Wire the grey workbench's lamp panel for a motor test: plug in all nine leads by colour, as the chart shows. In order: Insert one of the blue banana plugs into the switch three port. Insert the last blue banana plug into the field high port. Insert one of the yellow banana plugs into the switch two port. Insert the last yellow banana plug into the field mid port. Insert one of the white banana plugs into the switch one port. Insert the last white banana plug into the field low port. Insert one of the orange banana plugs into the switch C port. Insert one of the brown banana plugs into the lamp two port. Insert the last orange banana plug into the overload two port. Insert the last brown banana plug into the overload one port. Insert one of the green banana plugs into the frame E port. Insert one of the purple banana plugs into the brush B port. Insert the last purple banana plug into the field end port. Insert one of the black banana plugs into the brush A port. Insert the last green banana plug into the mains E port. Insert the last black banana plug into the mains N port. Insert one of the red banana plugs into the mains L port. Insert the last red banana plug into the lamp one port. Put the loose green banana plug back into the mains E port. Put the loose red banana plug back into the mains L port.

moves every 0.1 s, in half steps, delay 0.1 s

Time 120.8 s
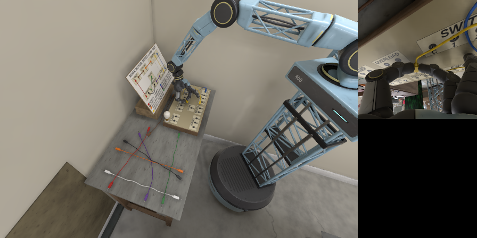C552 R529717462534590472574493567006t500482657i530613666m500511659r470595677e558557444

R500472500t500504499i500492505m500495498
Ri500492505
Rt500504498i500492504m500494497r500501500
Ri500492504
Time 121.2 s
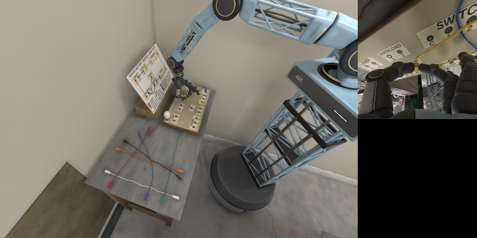C552 R530712462534590472574493567007t500481658i530603672m500512660r470593677e558554444

Ri500493504
hold
hold
R501494503504500504500
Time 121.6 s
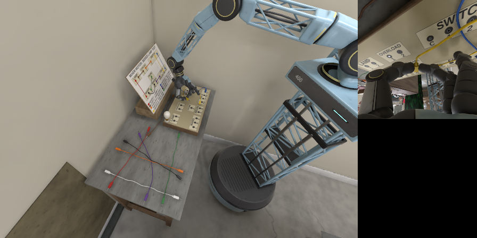C552 R529712462534590472574493567007t500481658i530596676m500512660r470595677e558554444

R501490507509502509500
R502480514517504515500m500493496
R504474518523504521500m500494497
R505466525530506529500m500493496
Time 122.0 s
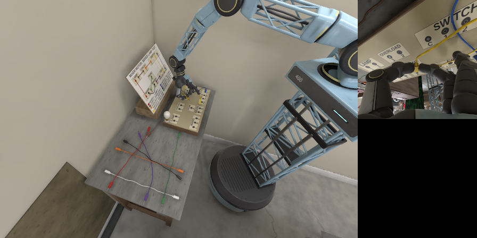C552 R529710464526594478576494565007t500481658i530595677m500512660r470595677e559543442

R507462526535506533500t500505497m500492495
R509460531538506535500t500506497m500490495
R506462532540506536500t500507497m500489494
R507466535541506534500t500507496m500488493
